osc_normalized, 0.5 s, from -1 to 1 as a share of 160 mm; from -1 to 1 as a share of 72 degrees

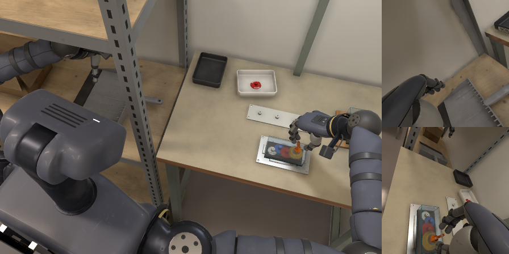R 510 -362 96, 0 -1 -100, 37 93 -1, 21, tips 15 29 124, 23 65 126, 6 65 125, -10 40 66, -21 39 60. L 498 300 100, 0 0 -100, -98 -18 0, 96, tips 15 12 123, 21 -106 124, 4 -106 125, -13 -107 122, -28 -104 102. Camera -77 -306 982, 47 24 -85, 44 -90 0

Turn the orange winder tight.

[0.003, 0.002, 0.000, 0.003, 0.002, 0.531, 0.55, 0.000, 0.000, 0.000, 0.000, 0.000, 0.000, 0.000, 0.000, 0.000, 0.000, 0.000, 0.000, 0.000, 0.000, 0.000, 0.000, 0.000, 0.000, 0.000, 0.000, 0.000, -1.00, 0.000, 0.000, 0.000, 0.000, 0.000, 0.000, 0.000, 0.000, 0.000, 0.000, 0.000, 0.000, 0.000, 0.000, 0.000]
